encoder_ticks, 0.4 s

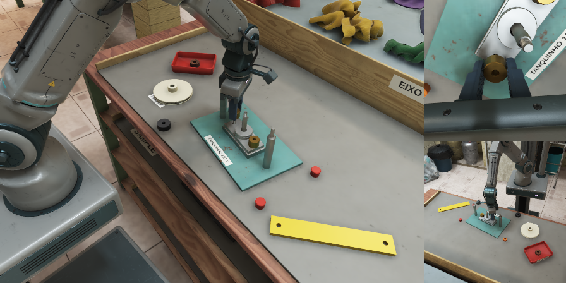R joints 37 37 29 104 -24 45 73, 552 -128 87, 1 1 -100, -93 -36 -1, 27. Torso joints 493. Base. Camera 15 -579 661, 50 51 -70, 71 -70 0
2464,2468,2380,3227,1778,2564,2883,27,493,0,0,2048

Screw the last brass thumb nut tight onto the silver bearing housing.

2455,2484,2367,3233,1769,2540,2891,18,493,0,0,2048
